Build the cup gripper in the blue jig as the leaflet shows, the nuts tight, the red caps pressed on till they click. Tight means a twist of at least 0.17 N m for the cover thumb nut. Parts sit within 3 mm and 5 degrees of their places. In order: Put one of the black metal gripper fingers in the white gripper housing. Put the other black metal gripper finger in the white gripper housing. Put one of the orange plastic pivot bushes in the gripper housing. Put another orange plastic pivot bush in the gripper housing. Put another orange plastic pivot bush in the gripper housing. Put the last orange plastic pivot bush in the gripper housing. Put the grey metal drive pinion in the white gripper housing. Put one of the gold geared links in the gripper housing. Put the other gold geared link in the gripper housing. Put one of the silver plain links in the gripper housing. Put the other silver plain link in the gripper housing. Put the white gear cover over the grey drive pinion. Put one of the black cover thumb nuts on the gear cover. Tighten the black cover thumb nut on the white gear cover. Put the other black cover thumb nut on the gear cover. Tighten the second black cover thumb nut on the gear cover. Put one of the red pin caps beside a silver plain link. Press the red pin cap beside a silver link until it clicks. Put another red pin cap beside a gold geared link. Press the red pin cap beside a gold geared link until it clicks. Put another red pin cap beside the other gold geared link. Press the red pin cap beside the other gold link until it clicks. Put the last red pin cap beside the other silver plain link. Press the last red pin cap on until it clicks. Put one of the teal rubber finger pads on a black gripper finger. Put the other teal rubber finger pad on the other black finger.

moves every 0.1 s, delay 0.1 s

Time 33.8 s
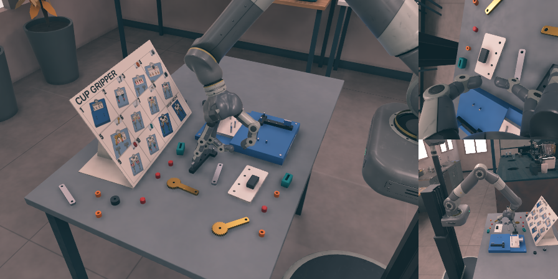C538 R523666451537587466412544517023t500476658i530625657m500522660r470622659e562533456

R500507500
R500506500
R500505500i500499501
hold
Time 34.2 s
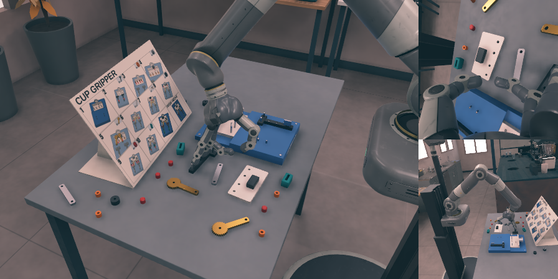C538 R523668451534588466411542517023t500476658i530626656m500522660r470622659e562533456

hold
Ri500498502
Ri500498502
hold
R501503500
hold
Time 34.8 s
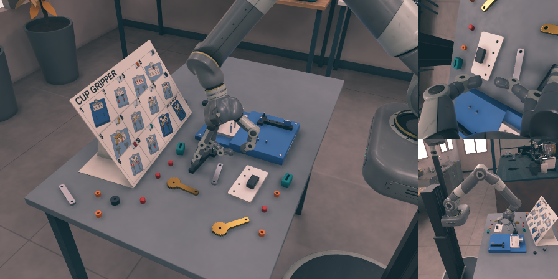C538 R523668451534588466411542517023t500476658i530626656m500522660r470622659e562533457

Ri500499501
hold
Ri500497502
hold
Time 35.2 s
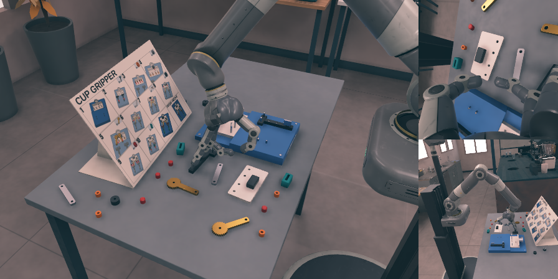C538 R523668451534588466411541517023t500476658i530626656m500522660r470622659e562533457

R500503499
R501504499
Ri500496503
Ri500498502
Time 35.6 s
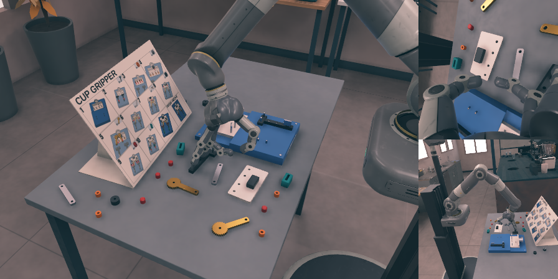C538 R523669451533588466410540518023t500476658i530626655m500522660r470622659e562533457

hold
Ri500499502
Ri500496504
R500504500
R500505500i500495504
